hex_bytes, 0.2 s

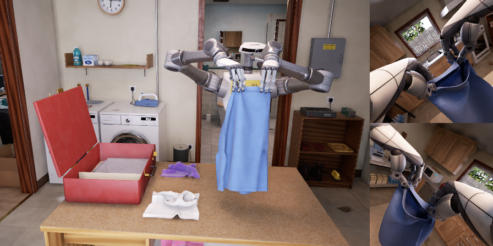R 229 184 1233, 19 95 -25, 43 -30 -85, 0, tips 19 52 132, 27 66 137, 7 63 138, -12 53 131. L 343 189 1238, -12 95 -29, 22 31 93, 0, tips 19 -53 130, 27 -65 136, 7 -63 136, -11 -57 132. Base. Camera 729, 0 27 96, 100 -1 0

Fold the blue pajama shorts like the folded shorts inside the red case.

84F8E88607FF7F385BFFF80080080080080080080080080080080080071676483C7F081F845FFF800800800800800800800800800800800800800800800
